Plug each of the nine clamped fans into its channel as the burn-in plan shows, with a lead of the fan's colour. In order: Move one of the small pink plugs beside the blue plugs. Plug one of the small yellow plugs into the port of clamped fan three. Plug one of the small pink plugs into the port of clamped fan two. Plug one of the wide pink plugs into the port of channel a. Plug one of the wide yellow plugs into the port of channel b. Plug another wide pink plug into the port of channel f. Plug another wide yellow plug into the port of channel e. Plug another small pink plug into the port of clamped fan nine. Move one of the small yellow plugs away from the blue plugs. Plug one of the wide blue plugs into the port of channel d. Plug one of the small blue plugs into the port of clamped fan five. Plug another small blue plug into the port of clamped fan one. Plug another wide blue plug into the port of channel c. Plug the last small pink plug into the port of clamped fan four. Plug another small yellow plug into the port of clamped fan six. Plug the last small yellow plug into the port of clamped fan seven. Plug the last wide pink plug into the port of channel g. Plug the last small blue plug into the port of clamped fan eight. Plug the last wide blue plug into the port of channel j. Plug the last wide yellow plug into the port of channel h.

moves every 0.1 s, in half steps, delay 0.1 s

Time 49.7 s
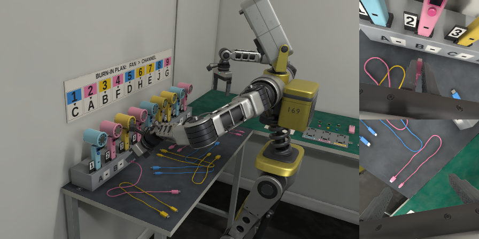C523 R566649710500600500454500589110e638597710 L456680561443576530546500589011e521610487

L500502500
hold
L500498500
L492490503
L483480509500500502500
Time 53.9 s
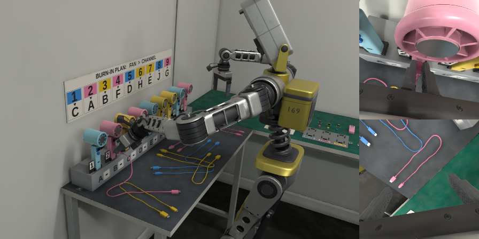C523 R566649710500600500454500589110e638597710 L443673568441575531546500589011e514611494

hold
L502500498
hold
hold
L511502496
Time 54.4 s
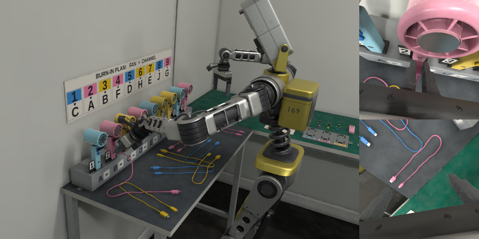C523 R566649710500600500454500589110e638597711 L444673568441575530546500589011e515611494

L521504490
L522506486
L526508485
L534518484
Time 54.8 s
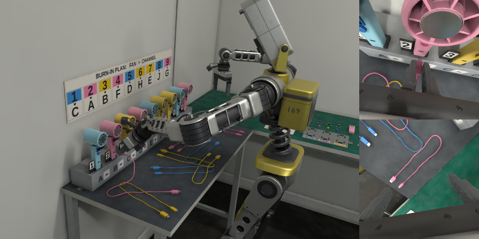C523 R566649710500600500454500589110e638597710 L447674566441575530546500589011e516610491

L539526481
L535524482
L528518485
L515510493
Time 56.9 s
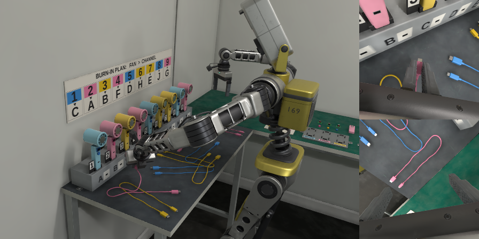C523 R566649710500600500454500589110e638597710 L463688565481576562596500529011e519612489

L517520515500564502500
L516522513498562500500
L516522511498560500500
L516520509498554500500
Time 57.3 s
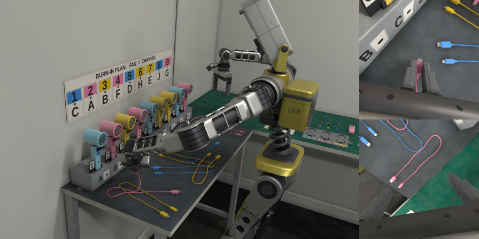C523 R566649710500600500454500589110e638597710 L466693567508576564599500487011e515617496

L513518506498540500500
L507520505498526500500
L502524502498514500500
L502524500
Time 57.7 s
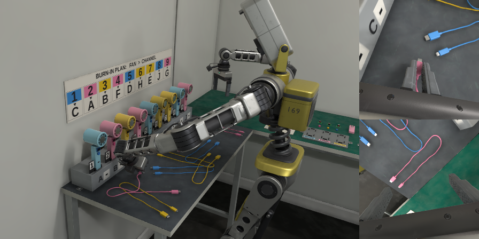C523 R566649710500600500454500589110e638597710 L469698569529577557590500455011e510624507

hold
L500504500
hold
hold
L500500500500500500512
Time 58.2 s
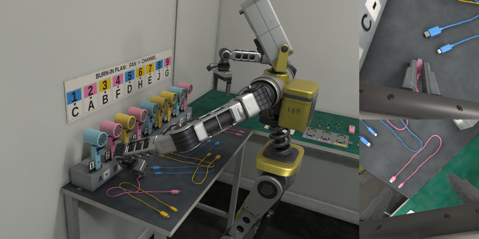C523 R566649710500600500454500589110e638597711 L469700569529577557589500455011e510624508

hold
hold
hold
L500496498
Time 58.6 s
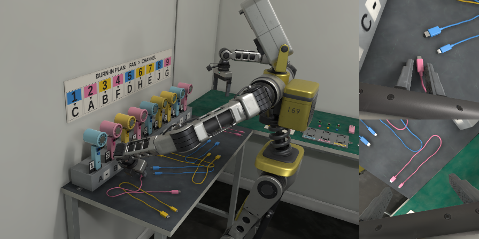C523 R566649710500600500454500589110e638597710 L469700569529577557589500455023e510624508

L497480496
L497468492500496500500
L500466490498488500500e509470468
L506474485498476500519
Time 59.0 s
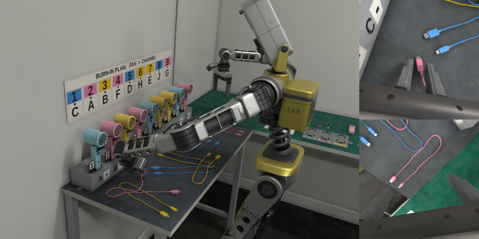C523 R566649710500600500454500589110e638597710 L469696568528577557590500456023e510622505

L510484478498460500500
L516492473498448502500
L520496472498440502500
L521496470498436500500
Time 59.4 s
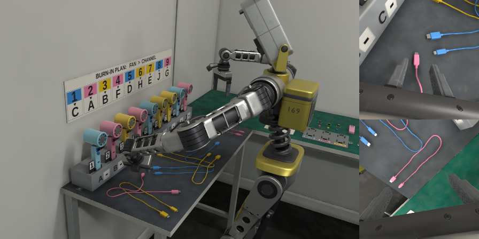C523 R566649710500600500454500589110e638597710 L471692563507579561599500489042e519613489

L520494472498440498500
L516494477498446498500
L515496479498452500500
L513498484500460500500
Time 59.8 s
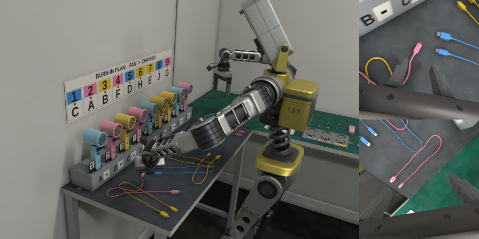C523 R566649710500600500454500589110e638597711 L476691557480580556595501533042e527606481

L512498486500464498500
L511498484500464498500
L511498482500462498500
L511500482498462498500
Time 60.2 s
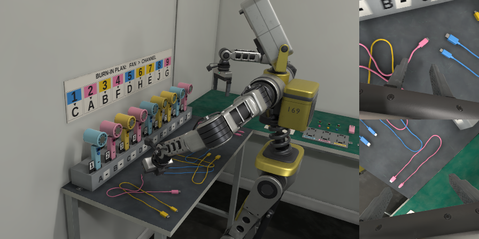C523 R566649710500600500454500589110e638597710 L478691554467580550584500555042e530604479

L511498484498462498500
L513498480500454498500
L516500473500442498500
L517500471500436498500
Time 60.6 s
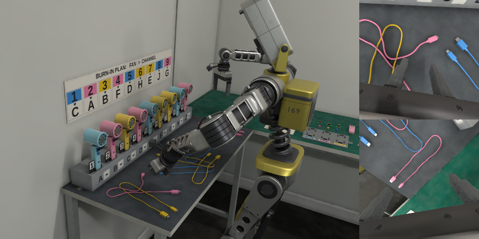C523 R566649710500600500454500589110e638597710 L481691549453582534558500581042e532603477

L520498472500434498500
L519500470500434498500
L519502470499434496500
L521500470499434496500
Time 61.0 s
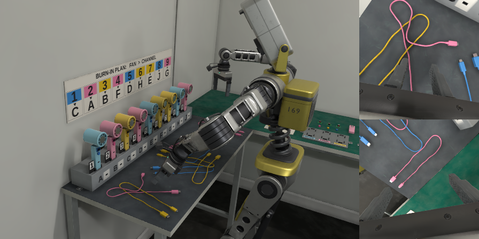C523 R566649710500600500454500589110e638597710 L486690542444582507512500599042e529607479

L521500470501434496500e475518522
L521502470501434496500
L519500470502434498500
L521502470502434498500
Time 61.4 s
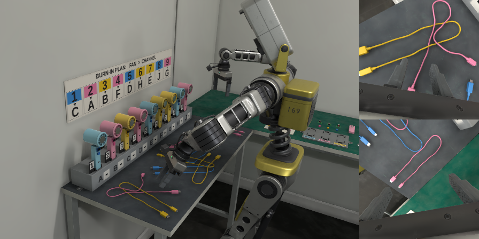C523 R566649710500600500454500589110e638597710 L490690536448584483468500595042e525610483

L521500470502436498500
L521500470502436498500
L519500470502434498500
L519500470504434497500
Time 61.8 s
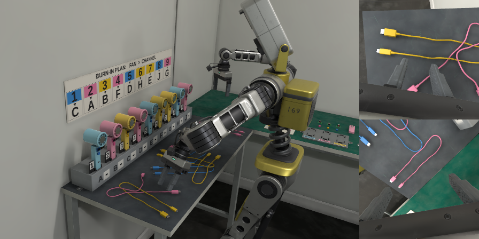C523 R566649710500600500454500589110e638597711 L495690530464585462426499568042e522613486

L521498470504436497500
L521498470502436498500
L521500470504436499500
L519500470504438499500
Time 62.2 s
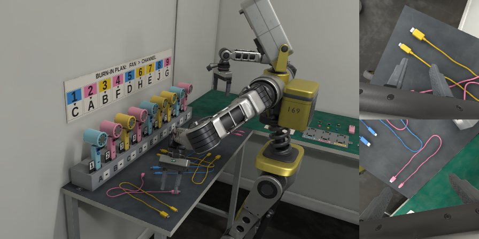C523 R566649710500600500454500589110e638597710 L500690522491587451402500518042e523612486

L518498473502442500500
L513500482502456500500
L509500490502474500500e516512489
L505500493500486500500e522528488
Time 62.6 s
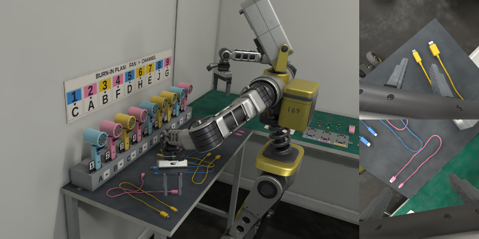C523 R566649710500600500454500589110e638597710 L503690517510588453402500479042e525612483

L505502493500488500500e522528488
L503500495500492502500e517522493
L500498498500496500500
hold
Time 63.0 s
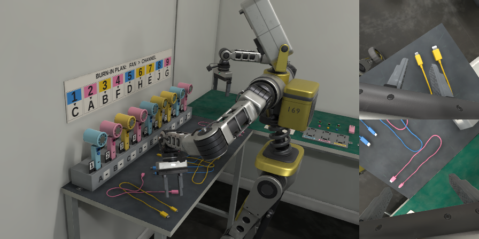C523 R566649710500600500454500589110e638597710 L504690516513588454404500472042e529617482

L498500500
hold
L502504498498500500493
L501512496494500499500
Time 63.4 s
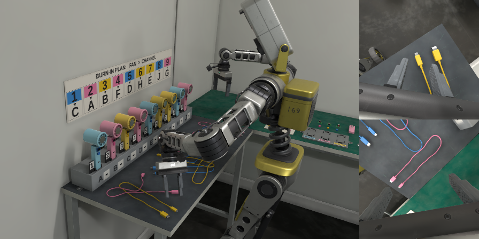C523 R566649710500600500454500589110e638597710 L504690516514588454404500472041e529617482

L501524492487500496500
L502534487481498495500
L502536487483498495500
L500530490487498496500
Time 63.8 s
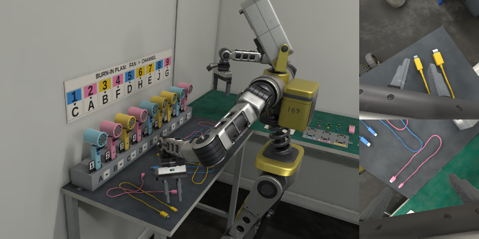C523 R566649710500600500454500589110e638597710 L504697514517581444404500471035e528625486

L501526492491498497500
L501522494
L502516498
L500508500
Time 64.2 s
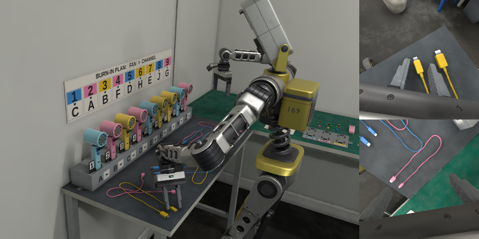C523 R566649710500600500454500589110e638597710 L504701512519579441405500470035e527629488

hold
hold
L500506500500500502484
hold
hold
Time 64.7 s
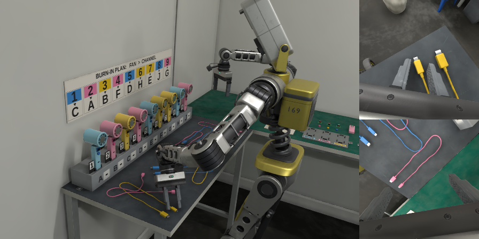C523 R566649710500600500454500589110e638597710 L504701513519578441405500470019e527629488

hold
L500506500502500500495
hold
hold
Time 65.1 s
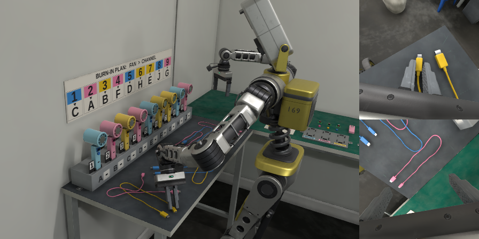C523 R566649710500600500454500589110e638597710 L504701512519578441405500470014e527629488

hold
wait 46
L502506498500500500493
L502506498500500500493
L500506500502500502487
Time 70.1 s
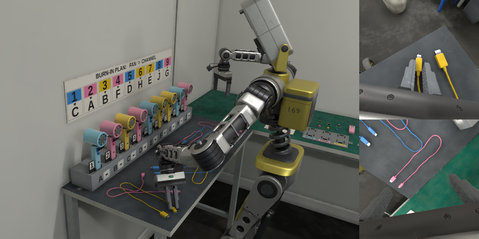C523 R566649710500600500454500589110e638597710 L504701512519578441405500470013e527629488

hold
hold
hold
hold
hold
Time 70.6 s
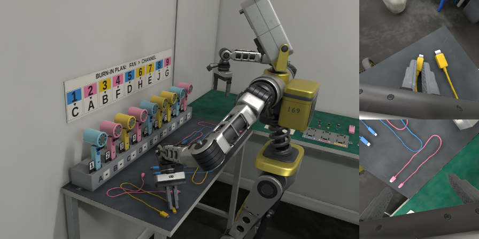C523 R566649710500600500454500589110e638597710 L504701512518579441405500470011e527629488

L500486502500500500500
L499466506500502500500
L494456513502510502500
L490462522507520503500
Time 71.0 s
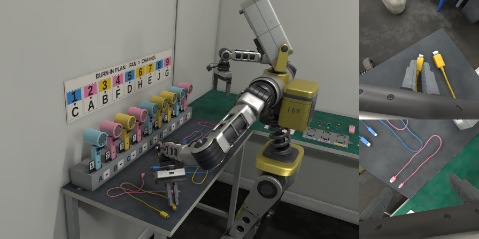C523 R566649710500600500454500589110e638597710 L504696513517579441404499471011e527627487

L480474536513534502500
L472482549516546501500
L468486560520556501500
L466486565520562499500
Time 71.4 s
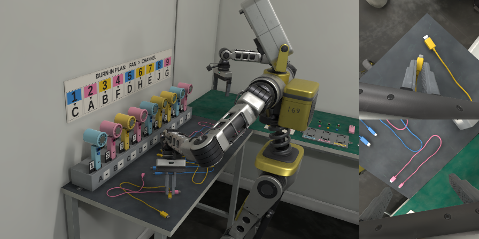C523 R566649710500600500454500589110e638597710 L498690524497586449400500506011e526625487

L464484565518564497500
L465484567513564496500
L465482567510564496500
L465482567506566497500
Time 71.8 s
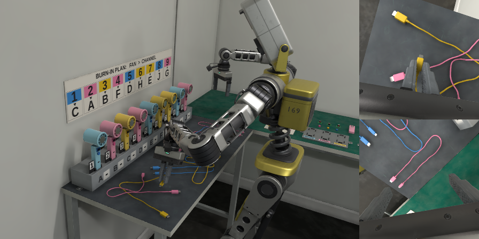C523 R566649710500600500454500589110e638597710 L492687537480591463412500548011e524625489

L465484569502566498500
L463484569500566500500e480504524
L463484567498568502500
L463482567499568504500
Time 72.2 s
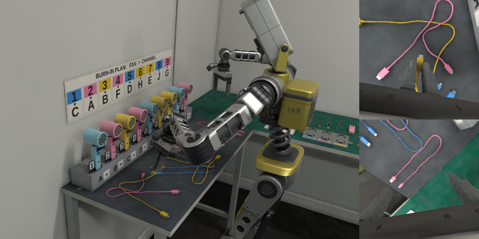C523 R566649710500600500454500589110e638597710 L483683554464591481453500588011e519627495

L465482567497566509500
L465484567496564513500
L464484565499564516500
L466482565501564520500
